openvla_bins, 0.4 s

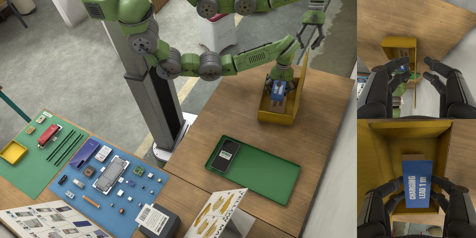R 462 -135 1273, 17 57 80, -93 -19 33, 50, tips 18 -31 146, 18 35 146, -18 34 146, -18 -32 146. L 581 -331 1244, -1 90 44, 93 17 -32, 29, tips 19 23 147, 18 -23 147, -18 -22 147, -18 23 147. Base. Camera 1128, -17 -57 -80

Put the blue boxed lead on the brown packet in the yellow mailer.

131 132 133 128 128 128 70 128 128 128 128 128 128 128 128 128 128 128 128 128 128 128 128 128 128 60 128 128 128 128 128 128 128 128 128 128 128 128 128 128 128
